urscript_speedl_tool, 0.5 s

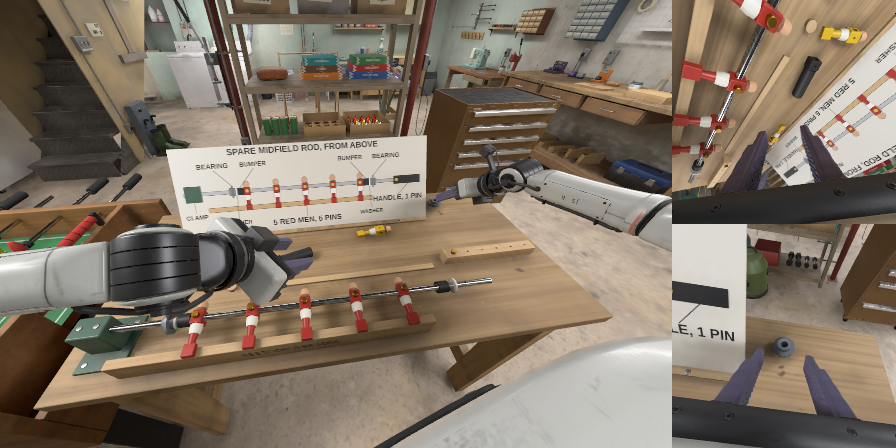R 381 435 621, -11 71 70, 99 1 15, 61. L -81 342 292, 30 70 65, -74 -26 62, 50. Base. Head -22 42. Camera 1357, 0 67 74, 100 0 0

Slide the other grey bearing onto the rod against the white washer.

speedl(in_tool([0.056, 0.001, 0.103, -0.01, 0.00, 0.00]), a=5) # right
rq_move(134) # right
speedl(in_tool([0.000, 0.000, 0.000, 0.00, 0.00, 0.00]), a=5) # left
rq_move(156) # left
set_base([0.000, 0.000, 0.000])
set_head([0.00, 0.00])
